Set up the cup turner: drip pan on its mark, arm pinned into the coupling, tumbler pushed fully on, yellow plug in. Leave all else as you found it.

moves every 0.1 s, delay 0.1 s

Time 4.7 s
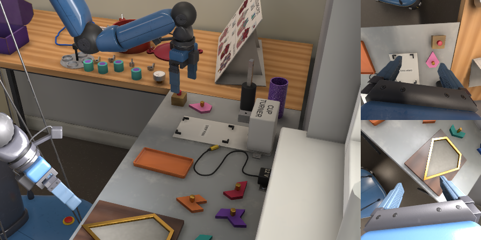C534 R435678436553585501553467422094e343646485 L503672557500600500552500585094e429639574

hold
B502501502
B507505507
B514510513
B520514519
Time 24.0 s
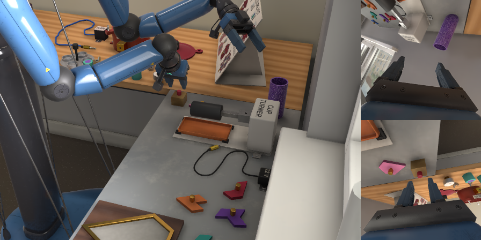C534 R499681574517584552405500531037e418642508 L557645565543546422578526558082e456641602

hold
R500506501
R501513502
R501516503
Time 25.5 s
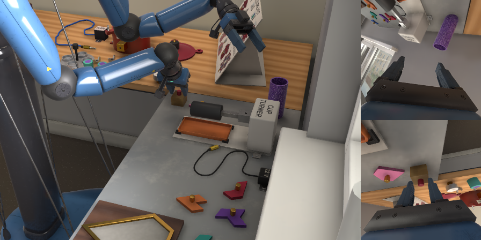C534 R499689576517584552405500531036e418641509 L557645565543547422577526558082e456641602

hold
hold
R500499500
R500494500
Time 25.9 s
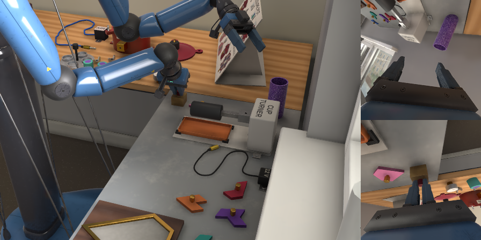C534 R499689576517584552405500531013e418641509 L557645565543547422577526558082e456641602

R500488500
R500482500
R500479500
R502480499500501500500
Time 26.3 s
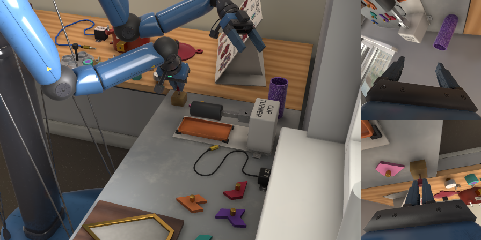C534 R499683576517584552405500531012e419641509 L557645565543547422577526558082e456641602

R506482497500504500500
R519479491500512500500
R532473484500521500500
R541471476500529500500
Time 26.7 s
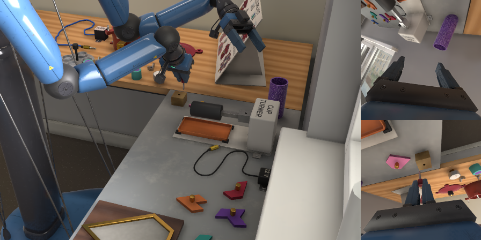C534 R507672572526584548412500547012e422640510 L557645565543547422577526558082e456641602

R546472469500534499500
R546474465500535499500
R543477461500535500500
R539482459500536500500
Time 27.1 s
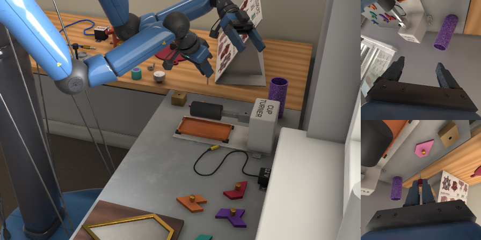C534 R525662559544584532442500581012e428638511 L557645565543547422577526558082e456641602

R537486456500536500500
R534491454500536500500
R531495452500535499500
R526501452499533499500
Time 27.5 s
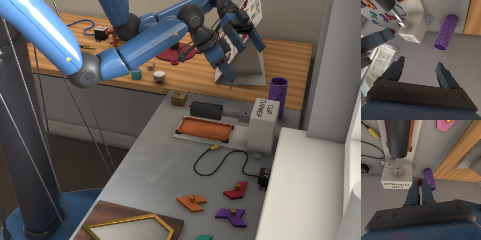C534 R541656539554584505493499600012e436634511 L557645565543547422577526558082e456641602

R520507455499530500500
R512511469500520500500
R506512484500510500500
R501510493500504500500
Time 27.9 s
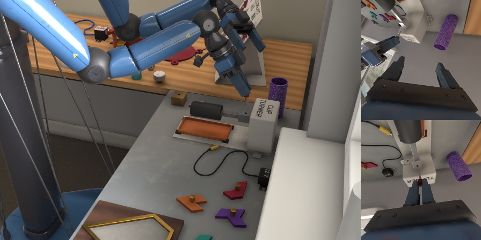C534 R549660523553584484529500596012e443630510 L557645565543547422577526558082e456641602

R499507499
R499505501
R500504501
R500503500
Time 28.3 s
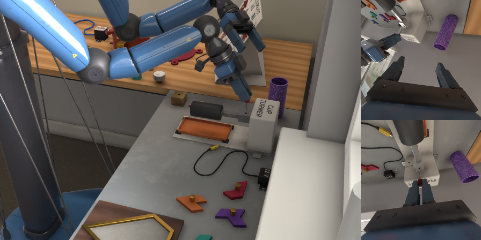C534 R549663522552584483531500595012e443630510 L557645565543547422577526558082e456641602

R499503500
hold
hold
hold
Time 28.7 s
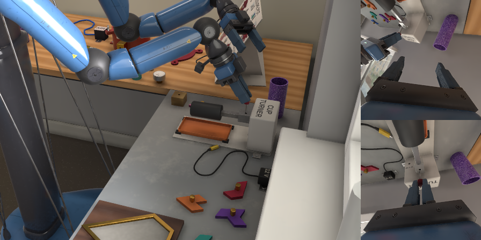C534 R549664522552584483531500595012e443630510 L557645565543547422577526558082e456641602

hold
R501500500
R501502500
R502503501
R501504501
R500504501
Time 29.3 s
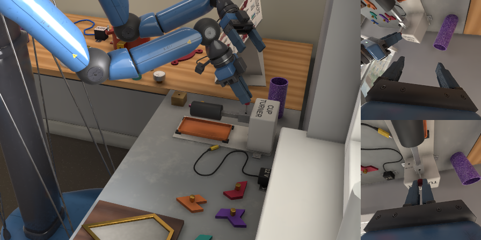C534 R549665522552584483531500595012e443630510 L557645565543547422577526558082e456641602

R500505500
R500506500
R499508500500500501500
R499511500
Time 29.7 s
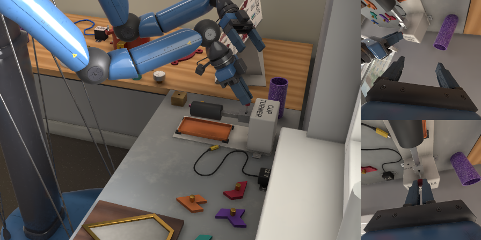C534 R549665522553583483531499595012e443630510 L557644565543546422577526558082e456641602

R499513500
R499515499
R502501500500500500500
R501501500501500502500
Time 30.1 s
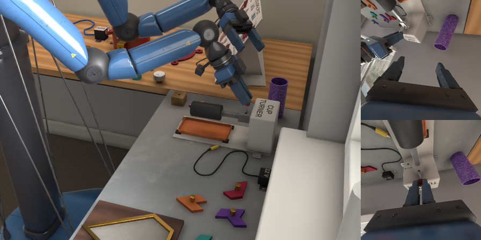C534 R549665522554582483531500595012e443630510 L556644565543546422577526558082e456641602

hold
R500501499500500501500
hold
hold
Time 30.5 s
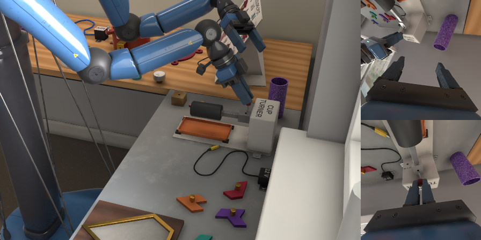C534 R550665523553583483531499595012e443630510 L557645565543547422577526558082e456641602

R498500499500500501500
R498499499500500502500
R498498499
R498497500
